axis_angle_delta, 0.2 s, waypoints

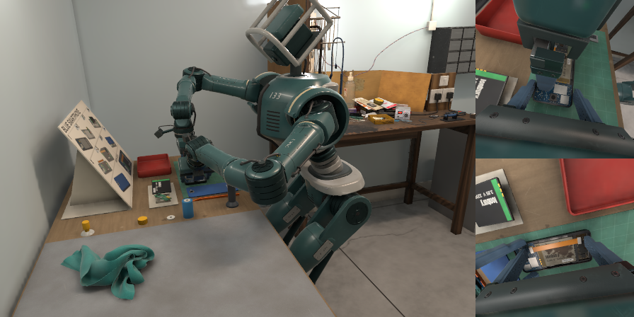R 410 -59 28, 0 0 -100, 3 -100 0, 110. L 389 5 18, 1 -71 -70, -100 -2 0, 73. Base. Camera 499 1144 480, -21 -92 -33, -97 24 -4

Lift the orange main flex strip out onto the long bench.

right position: 0.0 0.0 -0.7
left position: 0.0 0.0 -0.3; rotation: 0.91 -0.41 -0.11 0.5; gripper: 6.3
base: 0.0 0.0 0.0
